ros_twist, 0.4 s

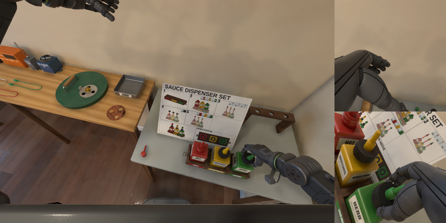R 314 -350 147, -1 1 -100, 94 33 0, 40, tips 11 14 104, 20 66 105, 5 66 105, -8 34 50, -18 33 45. L 561 140 611, 7 -81 -59, -99 -11 2, 81, tips 13 10 103, 18 -89 104, 3 -89 105, -11 -90 102, -24 -88 86. Base. Head 0 55. Camera 126 -3 768, 57 0 -82, 0 -100 0

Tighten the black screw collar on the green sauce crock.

right_twist: {linear: {x: 0.001, y: 0.002, z: 0.000}, angular: {x: 0.00, y: 0.00, z: -1.74}}
right_gripper: {position: 0.025}
right_thumb: {thumb_x: -0.002, thumb_y: -0.014, thumb_z: 0.005}
right_index: {index_x: 0.001, index_y: 0.005, index_z: 0.001}
right_middle: {middle_x: 0.000, middle_y: 0.005, middle_z: 0.001}
right_ring: {ring_x: 0.000, ring_y: 0.002, ring_z: -0.002}
right_little: {little_x: -0.001, little_y: 0.003, little_z: -0.004}
left_twist: {linear: {x: 0.001, y: 0.005, z: -0.001}, angular: {x: 0.00, y: 0.00, z: 0.00}}
left_gripper: {position: 0.081}
left_thumb: {thumb_x: 0.000, thumb_y: 0.000, thumb_z: 0.000}
left_index: {index_x: 0.000, index_y: 0.000, index_z: 0.000}
left_middle: {middle_x: 0.000, middle_y: 0.000, middle_z: 0.000}
left_ring: {ring_x: 0.000, ring_y: 0.000, ring_z: 0.000}
left_little: {little_x: 0.000, little_y: 0.000, little_z: 0.000}
cmd_vel: {linear: {x: 0.000, y: 0.000}, angular: {z: 0.000}}
head: {pan: 0.00, tilt: 0.00}
